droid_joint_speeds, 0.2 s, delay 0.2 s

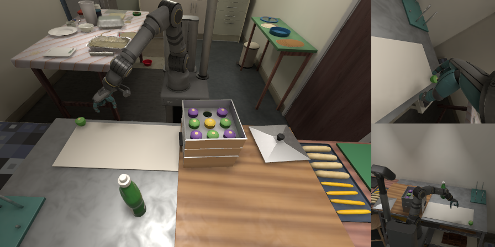R joints 17 12 -17 107 -36 38 52, 407 -302 1041, -16 -7 -98, 45 -89 -1, 38, tips 12 5 105, 12 73 105, 5 36 62. Torso joints 581. Base. Camera 959 38 1554, -69 2 -73, -2 100 4

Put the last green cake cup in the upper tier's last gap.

[0.54, 0.59, 0.05, -0.56, 0.35, -0.19, -0.42, 0.54, 0.000, 0.000, 0.000, 0.000, 0.000, 0.000, 0.000, 0.000, 0.000, 0.000, 0.000, 0.000, 0.00]
